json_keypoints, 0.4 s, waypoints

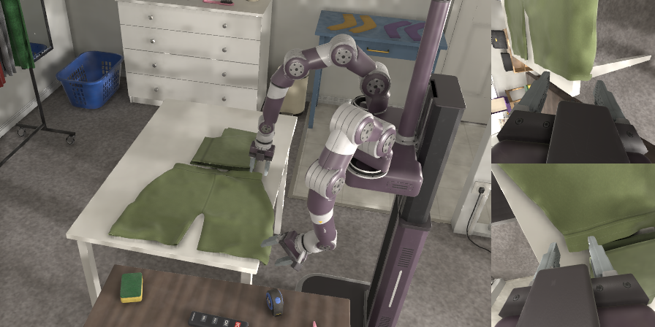R 444 -146 55, 8 0 -100, 100 -1 8, 50. L 314 282 38, 75 -16 -64, -63 13 -76, 76. Base. Camera 195 1456 1264, 15 -79 -59, -98 -21 3
{"right": {"points": [434.7, -146.3, 174.4, 409.4, -145.7, 52.0, 479.2, -146.1, 57.6]}, "left": {"points": [224.6, 301.5, 115.5, 284.2, 288.8, 1.5, 344.7, 276.1, 74.9]}, "base": [0.0, 0.0, 0.000]}

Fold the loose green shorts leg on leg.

{"right": {"points": [436.7, -150.3, 149.4, 411.5, -149.6, 26.9, 481.3, -150.0, 32.6]}, "left": {"points": [231.2, 296.9, 77.6, 291.4, 285.2, -36.1, 351.2, 270.9, 37.5]}, "base": [0.1, 0.1, 0.000]}
